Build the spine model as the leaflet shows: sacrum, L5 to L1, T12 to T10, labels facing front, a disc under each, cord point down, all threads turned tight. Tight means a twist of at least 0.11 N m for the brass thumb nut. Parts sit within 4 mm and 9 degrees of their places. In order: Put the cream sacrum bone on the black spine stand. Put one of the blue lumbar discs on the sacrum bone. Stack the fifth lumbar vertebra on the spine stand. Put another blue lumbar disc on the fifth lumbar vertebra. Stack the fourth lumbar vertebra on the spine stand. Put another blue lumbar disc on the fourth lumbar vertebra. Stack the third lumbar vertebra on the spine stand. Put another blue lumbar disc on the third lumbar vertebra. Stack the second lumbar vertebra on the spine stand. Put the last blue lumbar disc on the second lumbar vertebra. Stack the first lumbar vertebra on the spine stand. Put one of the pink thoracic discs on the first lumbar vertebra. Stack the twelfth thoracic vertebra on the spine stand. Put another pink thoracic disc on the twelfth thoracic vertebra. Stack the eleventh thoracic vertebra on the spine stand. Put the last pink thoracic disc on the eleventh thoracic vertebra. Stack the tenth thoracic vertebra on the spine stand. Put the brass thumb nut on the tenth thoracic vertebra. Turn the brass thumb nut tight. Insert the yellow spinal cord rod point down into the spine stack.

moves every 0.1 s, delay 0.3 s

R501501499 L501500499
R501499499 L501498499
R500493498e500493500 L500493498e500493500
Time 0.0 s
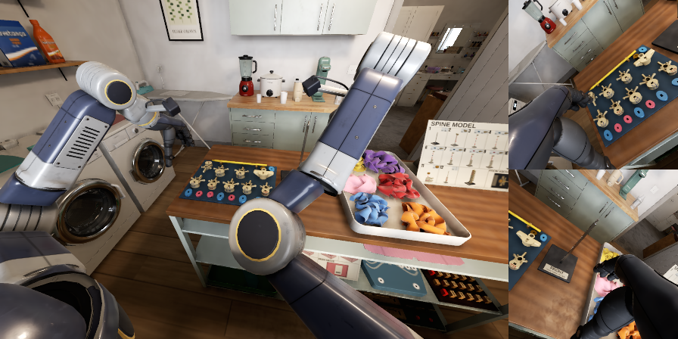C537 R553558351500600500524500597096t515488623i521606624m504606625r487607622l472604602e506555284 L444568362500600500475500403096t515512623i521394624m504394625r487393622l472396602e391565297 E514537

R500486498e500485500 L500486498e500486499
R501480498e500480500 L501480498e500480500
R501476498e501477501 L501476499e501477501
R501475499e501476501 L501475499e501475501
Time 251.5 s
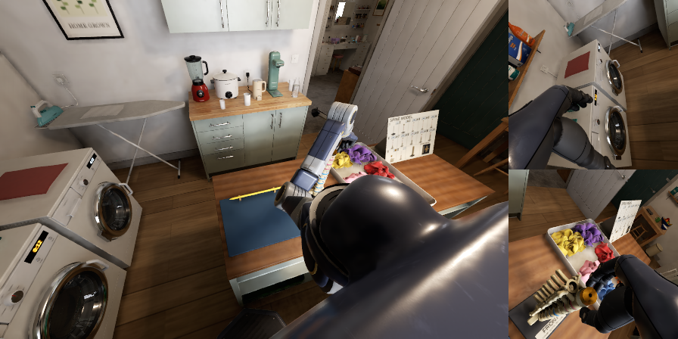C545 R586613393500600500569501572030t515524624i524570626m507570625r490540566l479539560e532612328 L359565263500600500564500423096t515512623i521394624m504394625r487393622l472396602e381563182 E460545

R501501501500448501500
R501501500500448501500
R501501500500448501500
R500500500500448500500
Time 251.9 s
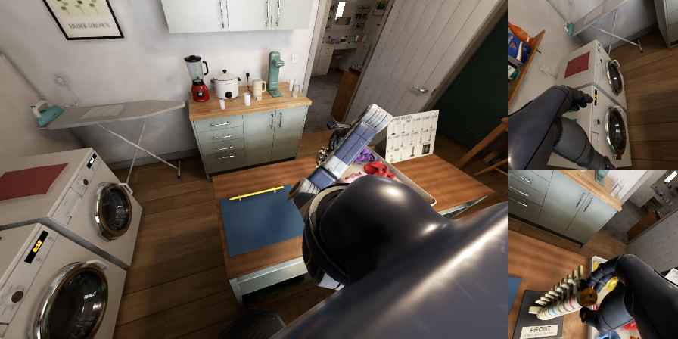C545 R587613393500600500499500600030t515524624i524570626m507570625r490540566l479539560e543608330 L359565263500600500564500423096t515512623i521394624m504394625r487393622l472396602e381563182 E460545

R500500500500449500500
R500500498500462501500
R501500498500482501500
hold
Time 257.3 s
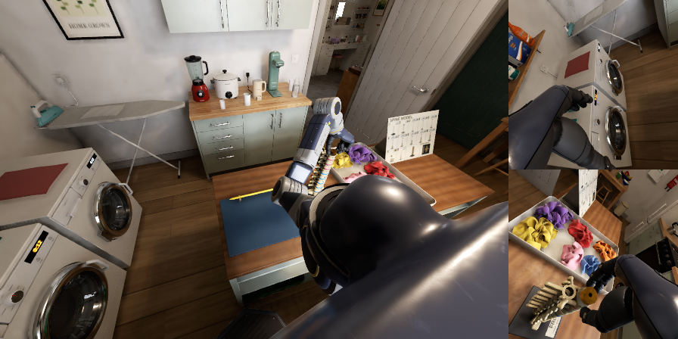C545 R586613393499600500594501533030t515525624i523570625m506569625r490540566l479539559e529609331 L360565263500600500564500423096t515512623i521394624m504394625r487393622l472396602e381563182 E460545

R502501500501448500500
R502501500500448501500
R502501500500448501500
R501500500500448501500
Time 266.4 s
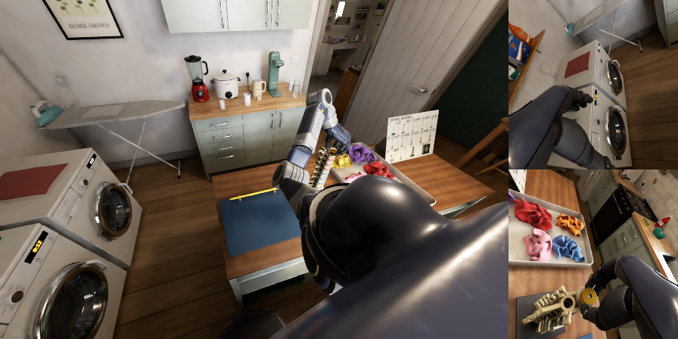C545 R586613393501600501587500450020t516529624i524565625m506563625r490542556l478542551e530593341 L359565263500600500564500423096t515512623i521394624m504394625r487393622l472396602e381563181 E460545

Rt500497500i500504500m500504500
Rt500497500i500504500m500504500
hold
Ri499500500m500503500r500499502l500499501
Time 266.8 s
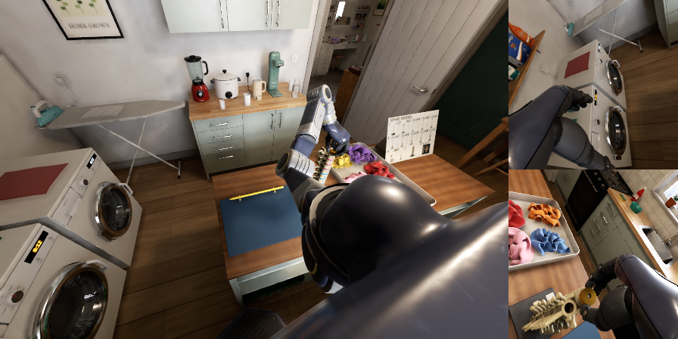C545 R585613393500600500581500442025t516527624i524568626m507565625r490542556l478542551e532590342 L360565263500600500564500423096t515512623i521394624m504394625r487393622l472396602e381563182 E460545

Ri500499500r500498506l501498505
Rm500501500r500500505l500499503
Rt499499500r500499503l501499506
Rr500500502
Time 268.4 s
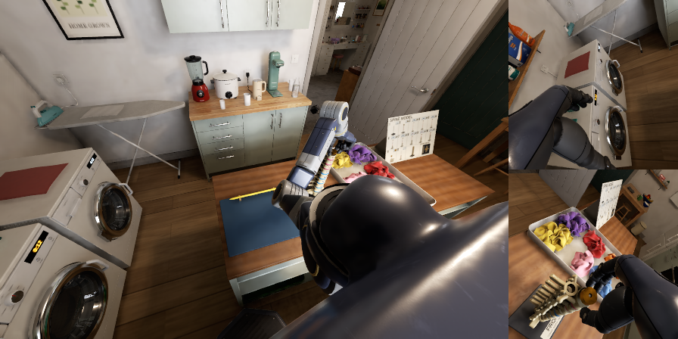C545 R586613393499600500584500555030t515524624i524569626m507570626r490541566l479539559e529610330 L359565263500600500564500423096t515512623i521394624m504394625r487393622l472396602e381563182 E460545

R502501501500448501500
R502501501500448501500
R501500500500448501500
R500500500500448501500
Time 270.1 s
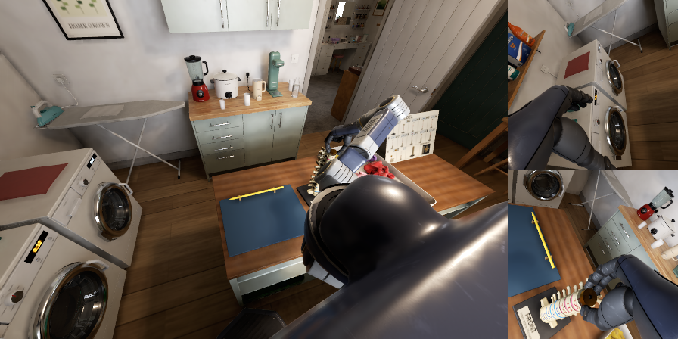C545 R587613394500600499419500559022t515528625i524565626m507564626r490541566l479539559e561593335 L359565263500600500564500423096t515512623i521394624m504394625r487393622l472396602e381563182 E460545

R501501498500544500500m500497499r500500497
R500501497500554500500i499495499r500500497l501501498
R500501497500555500500t501509498i499494499m500497499l500500498
R500501497500555500500t502510497m500496498r500500497l500500498
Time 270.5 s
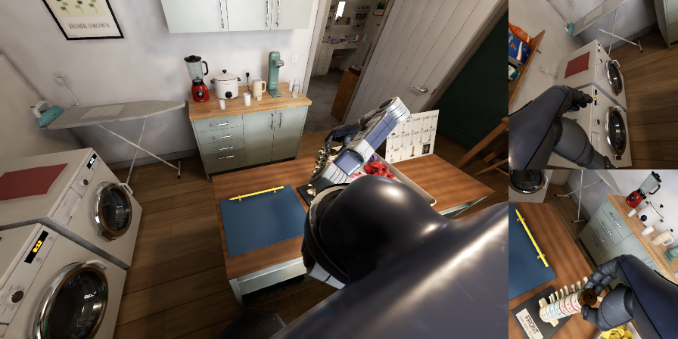C545 R587613394500600500443500582020t515529624i524565625m506563625r490540563l479539557e554600334 L359565263500600500564500423096t515512623i521394624m504394625r487393622l472396602e381563182 E460545

R500501497500555500500i499493498m500495498l500500498
R500501497499555500500r500501497l500501498
R499501498499556500500l500501498
R499501498499556499500r500501498l500501498
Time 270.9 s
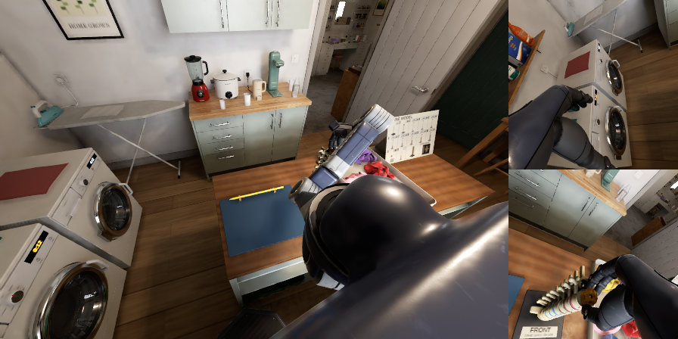C545 R587613393499600501523500597020t515530624i524565626m506564625r490540559l479540554e539611329 L359565263500600500564500423096t515512623i521394624m504394625r487393622l472396602e381563182 E460545

R499501498499555499500
R499501498499555500500
R498501498499556500500t500509498r500501499l500501499
R498501499499556500500
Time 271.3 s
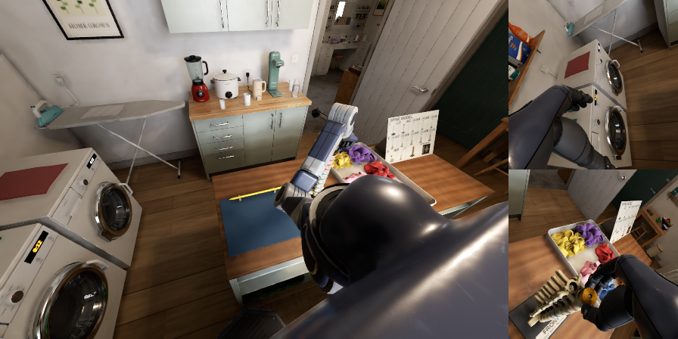C545 R586613393499600501582500557020t515530624i524565626m506564625r490541557l478541552e531612328 L359565263500600500564500423096t515512623i521394624m504394625r487393622l472396602e381563182 E460545

R499501499499552500500t500507499i499494499m500497499
R499500499499532500500t500502500i500498500m500499500
R499500498499511500500t500499500i500501500m500501500r500499501l500499501
Rt500498500i500503500m500502500
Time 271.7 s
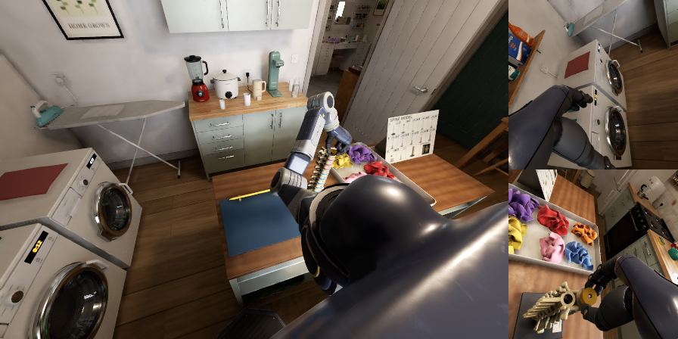C545 R586613393500600501595500469020t515529624i524565625m506563625r490542556l478542551e528598338 L359565263500600500564500423096t515512623i521394624m504394625r487393622l472396602e381563181 E460545

Rt500497500i500504500m500504500
hold
R501501500500500500500m500502500
Ri499500500m500502500r500500503l501499502
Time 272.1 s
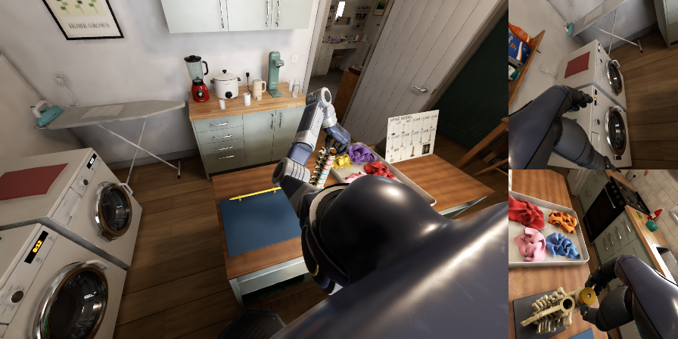C545 R585613392501600500592500460024t515528624i525568626m506565625r490541557l478541552e529596339 L360565263500600500564500423096t515512623i521394624m504394625r487393622l472396602e381563182 E460545

Rt500499500r500499504l501498503
Rr500499503l501499505
Rt500499500r500499505
Rt500499500l500500502
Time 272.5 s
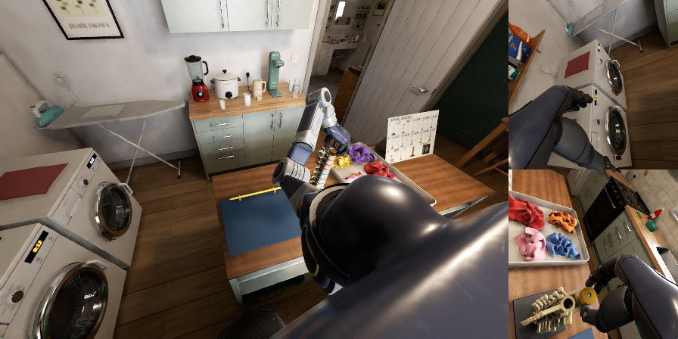C545 R585613393501600500592500460028t515526624i524569626m506569625r490541559l478540553e529595339 L359565263500600500564500423096t515512623i521394624m504394625r487393622l472396602e381563182 E460545

Rr500501503l500500502
Rr500500502
Rl500500502
R501500499500497500500r500500502
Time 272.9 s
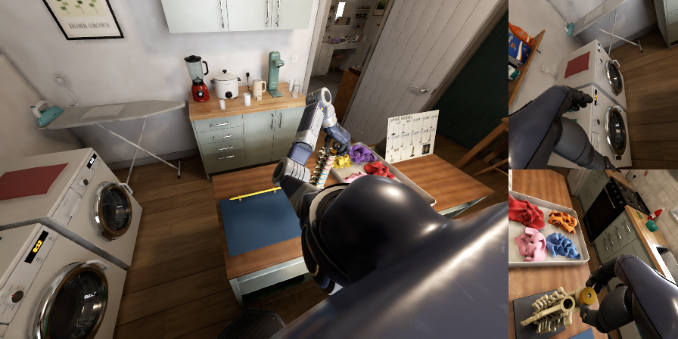C545 R585613393501600500592500460029t515525624i524569626m506569625r491540564l478539557e529595339 L359565263500600500564500423096t515512623i521394624m504394625r487393622l472396602e381563182 E460545

R501501499500478501500
R501501498500459501500
R501501498500450500500
R502500498501448500500
R503501498501448500500i500500499
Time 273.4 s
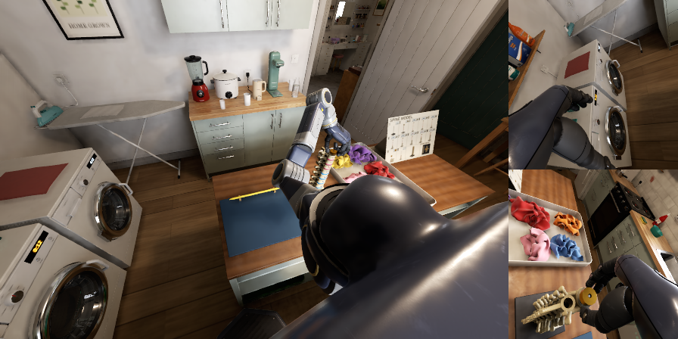C545 R586613393500600500596500473030t515525624i524569626m506569625r491540566l478539559e528598338 L359565263500600500564500423096t515512623i521394624m504394625r487393622l472396602e381563181 E460545

R503501499500448499500
R502501500500448500500
R502501500500448500500
R502501500500448500500
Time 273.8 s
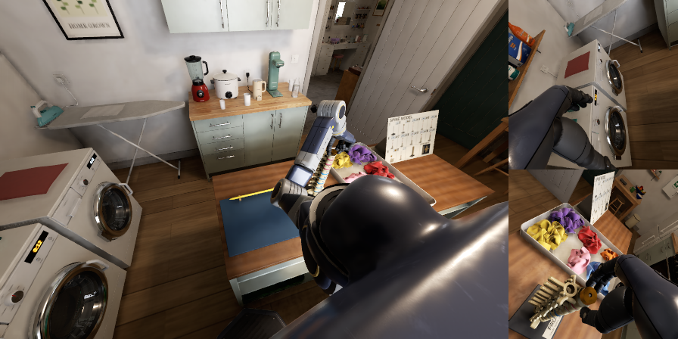C545 R586613393500600500583500555030t515525624i524569625m506569625r491540566l478539559e530611329 L359565263500600500564500423096t515512623i521394624m504394625r487393622l472396602e381563182 E460545

R502501500500448501500
R502500500500448501500
R501500500500448501500
R500501500500447501500
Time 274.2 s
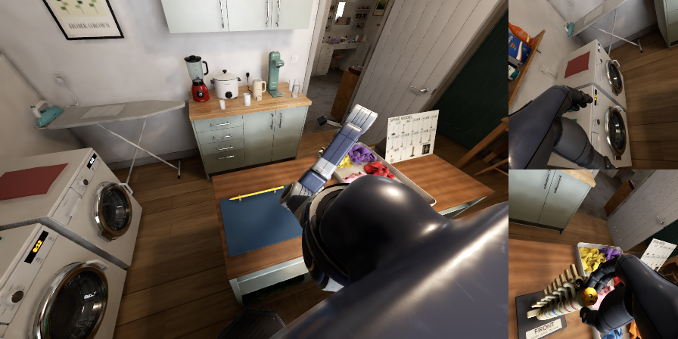C545 R587613393501600500520500598030t515525624i524570625m506569625r491540566l478539559e540609330 L359565263500600500564500423096t515512623i521394624m504394625r487393622l472396602e381563182 E460545

R500501500500448501500
R501500500500449501500
R500500500500452501500
R500500499500469501500
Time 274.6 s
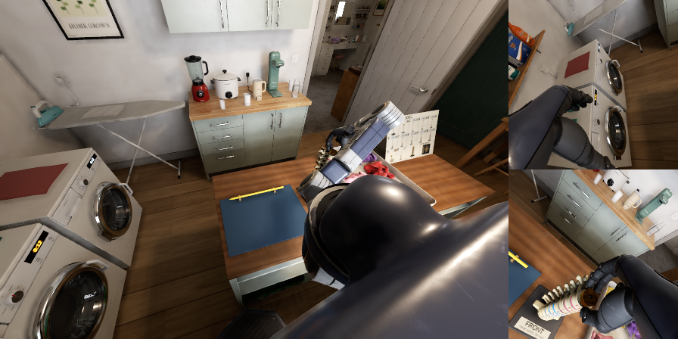C545 R586613394501600500453501588030t515525624i524570625m506569625r491540566l478539559e552602333 L359565263500600500564500423096t515512623i521394624m504394625r487393622l472396602e381563182 E460545

hold
hold
Rt500503500i500498500m500497500
Rt500505500i500496500m500495500
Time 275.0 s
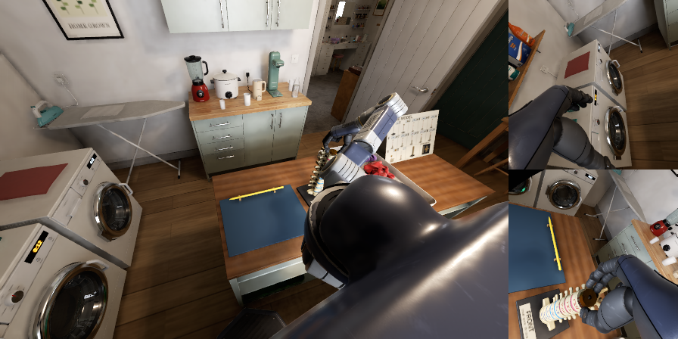C545 R586613394500600499409500541030t515525624i524570625m506569625r491540566l478539559e564588335 L359565263500600500564500423096t515512623i521394624m504394625r487393622l472396602e381563182 E460545

R501501499m500495500
Rt500499500i500496500m500495500
Ri500496500
Rt500502499i500501500m500499499
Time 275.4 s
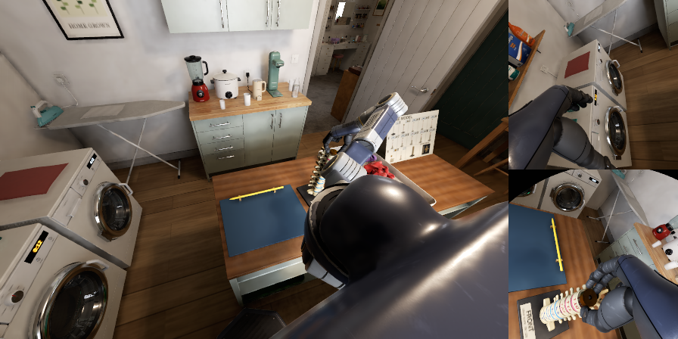C545 R586613394500600499409500541024t515527624i524567625m506566625r491540566l478539559e565588335 L359565263500600500564500423096t515512623i521394624m504394625r487393622l472396602e381563182 E460545

Rt501508499i499499500m500498499r500500499
Rt501512498i499497499m500496498r500500497l501500497
R501501498500502500500t501510498
R500501499500519500500t501507498i500497499r500500497e485516500
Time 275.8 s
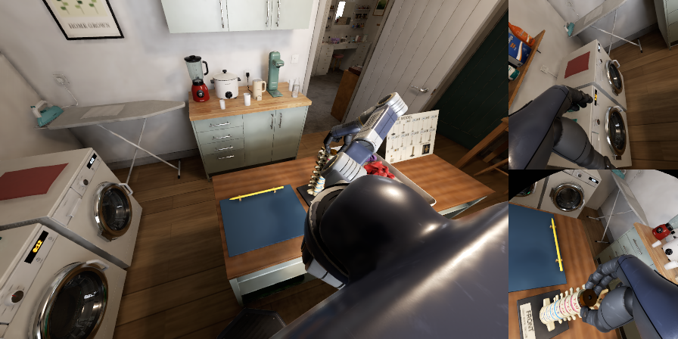C545 R586613394500600499409500541023t515526624i524565625m506563625r491540566l478539559e565588335 L359565263500600500564500423096t515512623i521394624m504394625r487393622l472396602e381563182 E460545

R500501498500538500500r499500497l501501498
R501501497500550500500l501501498
R501501497500554500500t501509498i499497499r500500497l500500498
R500501497500555500500t501510498i499496499m500495498r500500497l500500498
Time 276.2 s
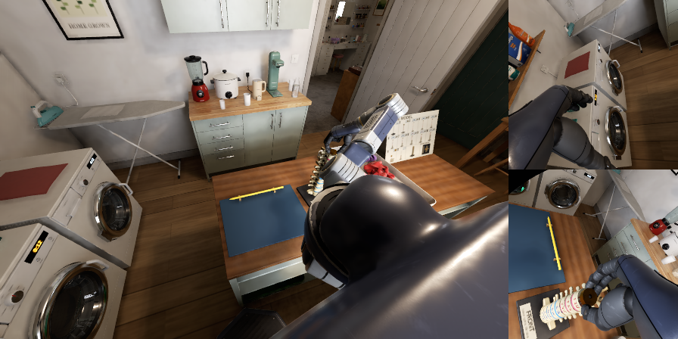C545 R586613394500600499419500558021t515529624i524565625m506563625r491540563l479539556e558595335 L359565263500600500564500423096t515512623i521394624m504394625r487393622l472396602e381563182 E460545

R500501497500555500500l500500498
R500501497499555500500r500501497l500501498
R499501497499555500500i499495499m499494498l500501498
R499501498499555499500
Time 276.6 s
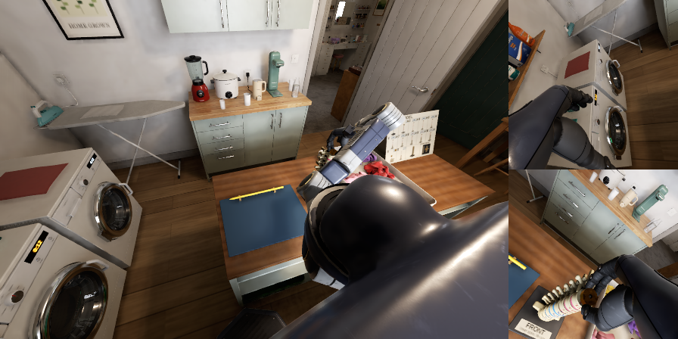C545 R587613393499600500486500599020t515529624i523566625m507564625r490540560l479540554e543608331 L359565263500600500564500423096t515512623i521394624m504394625r487393622l472396602e381563182 E460545

R499501498499556499500t501508498r500501499l500501499
R499501498499556500500
R499501498499555500500
R499501499499555499500r499501499
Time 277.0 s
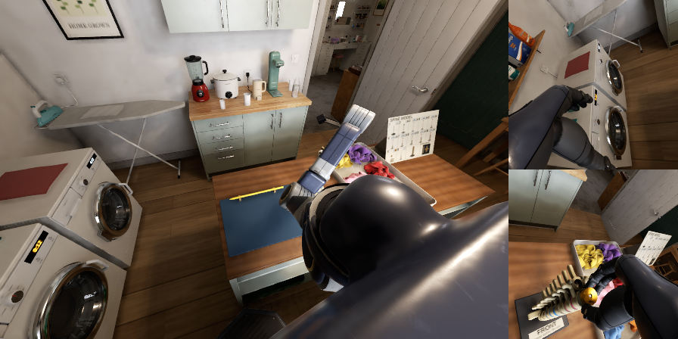C545 R586613393499600500564500577020t515530624i523566625m506564625r490541557l478541551e531612328 L359565263500600500564500423096t515512623i521394624m504394625r487393622l472396602e381563182 E460545

R498501499499556499500
R499501499499556500500
R499501499499555501500t499507498m500495498
R499500499499539500500t500503499i500498499m500498499
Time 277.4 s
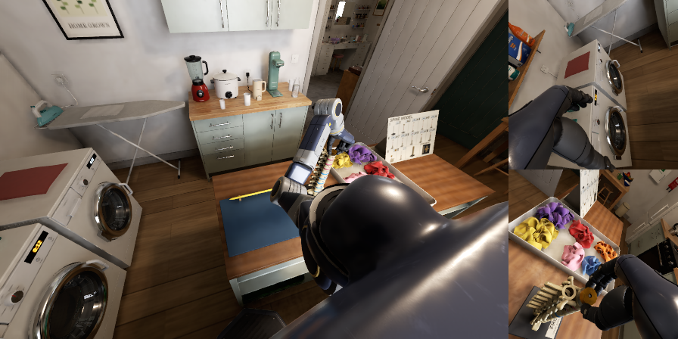C545 R586613393500600501599500515020t516530624i523566625m506563625r490542557l478542551e527606332 L359565263500600500564500423096t515512623i521394624m504394625r487393622l472396602e381563181 E460545

R500500499500517500500t500499500i500501500m500501500
Rt501499500i500502500m500502500
Rt501498500i500504500m500503500
Rt500498500m500503500
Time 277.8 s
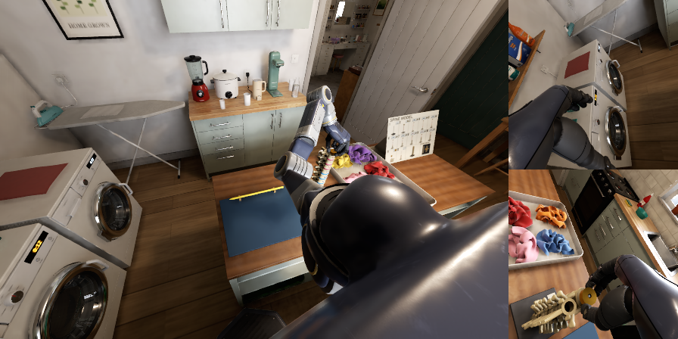C545 R585613393501600500582499442021t515529624i524566625m506563625r490542556l478542551e531589342 L359565263500600500564500423096t515512623i521394624m504394625r487393622l472396602e381563181 E460545

Rt500498500m500503500
Rt500498500i500500501m500503500r500498502l500499501
Ri500499500r500498506l500499503
Rt499498500l500499503
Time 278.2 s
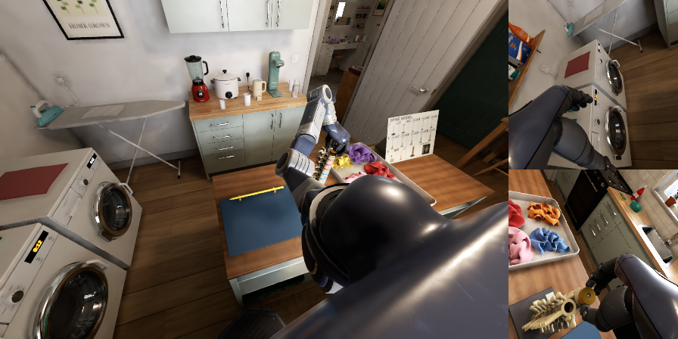C545 R585613393500600500581500441026t516527624i524570625m506566625r490542556l478542551e531589342 L360565263500600500564500423096t515512623i521394624m504394625r487393622l472396602e381563182 E460545

Rl501498506
Rr500500502l501499503
Rr500500502l500500503
R500501499500499500500r500500502l500500502
